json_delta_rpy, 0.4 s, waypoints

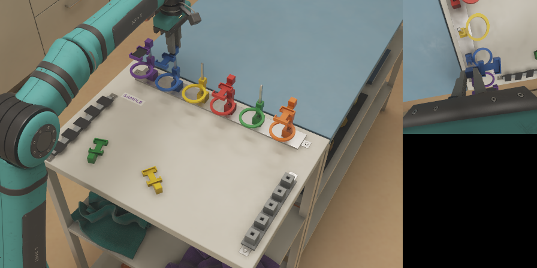R 734 298 168, 0 0 -100, -93 -36 0, 16. Camera 101 -671 1089, 40 54 -74, 80 -60 -1

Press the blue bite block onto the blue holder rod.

{"arm": {"position": {"x": -0.4, "y": -0.7, "z": -21.4}, "rotation": {"roll": 0.0, "pitch": 0.1, "yaw": 0.0}, "grip": 0.00}}
